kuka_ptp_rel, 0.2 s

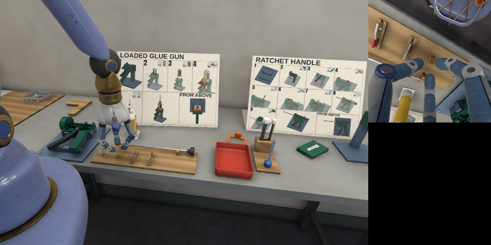R joints -2 18 -34 140 22 27 -130, 314 -140 52, -1 1 -100, 19 98 1, 22, tips 0 -19 147, 17 10 146, -16 10 147. Torso joints 475. Base. Camera -222 -314 443, 86 -5 -50, -4 -100 2

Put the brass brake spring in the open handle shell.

PTP_REL {A1 0.13, A2 0.16, A3 0.16, A4 -0.06, A5 0.17, A6 -0.06, A7 -0.12}
